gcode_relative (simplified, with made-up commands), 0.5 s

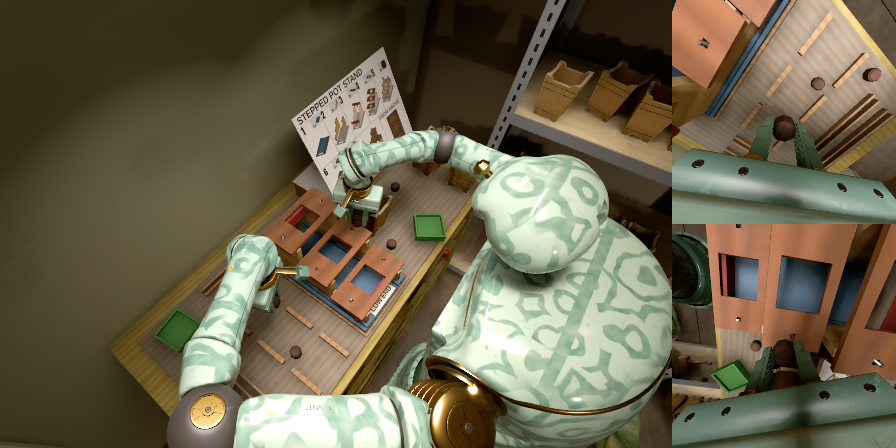R 451 -78 986, -1 0 -100, 93 37 -1, 28. L 481 216 968, 0 0 -100, -44 90 0, 28. Base. Camera 148 371 1739, 37 -44 -82, -79 -61 -3

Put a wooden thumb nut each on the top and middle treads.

T1 G91 G1 X10.5 Y5.4 Z-8.6 A0.0 B0.1 C0.6 S0.0
T2 G91 G1 X55.5 Y-79.9 Z48.1 A0.4 B0.2 C-2.7 S0.0
